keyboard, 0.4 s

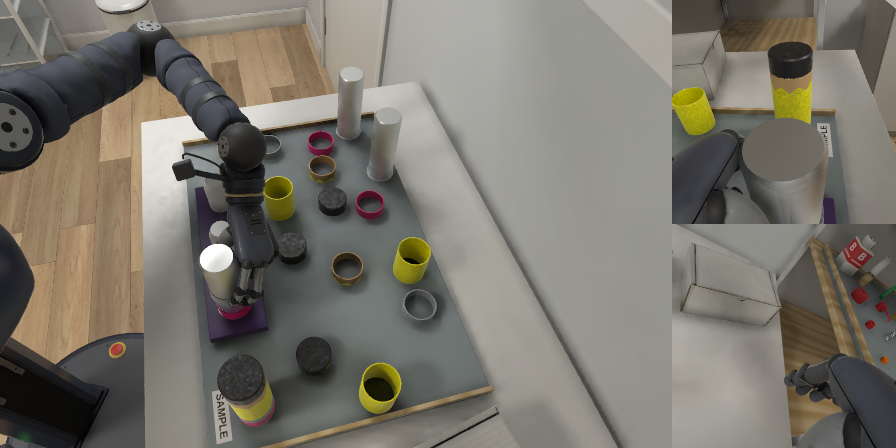R -158 519 -69, 0 100 0, 98 0 -22, 96, tips 15 -12 123, 21 106 124, 4 106 125, -13 107 122, -28 104 102. L -162 660 332, -42 85 -32, -60 0 80, 53, tips 15 -13 124, 24 -80 126, 6 -81 125, -10 -43 56, -22 -42 51. Base. Camera 772, 2 83 56, 100 -2 0

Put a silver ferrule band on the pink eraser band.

L> f31 x15
